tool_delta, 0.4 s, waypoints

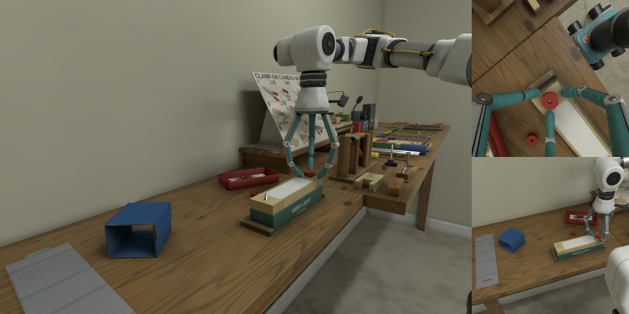R 177 185 616, 0 100 0, -32 0 -95, 39, tips 0 -26 200, 22 13 200, -23 13 200. Camera 256, -1 22 97, 100 3 0

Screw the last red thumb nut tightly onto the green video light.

R483504463500500445499t500500500i501500499m500500500
